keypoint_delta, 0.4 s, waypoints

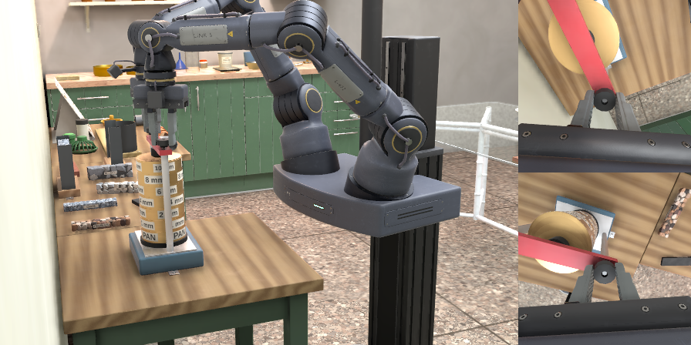R -268 279 1513, 0 100 0, -64 0 77, 29. L -218 279 1365, -1 100 0, 99 1 -16, 28. Base. Camera 589, -1 25 97, 100 2 0

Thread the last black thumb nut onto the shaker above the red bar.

R499502500462499499541500501 L501503500472499473530500526 B500500500
